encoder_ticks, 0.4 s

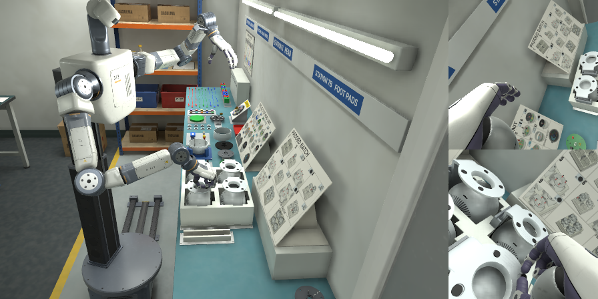R joints 24 30 -36 104 32 -64 10, 550 -131 166, 5 2 -100, 87 49 5, 1, tips 18 35 106, 18 56 108, 7 44 70, -10 41 63, -21 39 57. L joints 80 72 -38 111 92 -95 15, 471 343 572, 0 0 -100, -93 38 0, 96, tips 15 21 118, 21 -114 119, 4 -115 121, -13 -115 117, -28 -113 96. Torso joints 862. Base. Camera 858 -1173 929, -20 86 -47, 97 24 4
2316,2394,1639,3228,2410,1315,2167,1,18,35,106,18,56,108,7,44,70,-10,41,63,-21,39,57,2955,2868,1614,3306,3096,970,2224,96,15,21,118,21,-114,119,4,-115,121,-13,-115,117,-28,-113,96,862,0,0,2048

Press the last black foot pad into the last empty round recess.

2316,2391,1638,3218,2414,1320,2164,0,18,36,105,19,55,108,7,44,71,-10,41,63,-21,39,57,2955,2868,1614,3307,3096,970,2224,96,15,21,118,21,-115,118,4,-116,120,-13,-115,117,-28,-113,96,862,0,0,2048
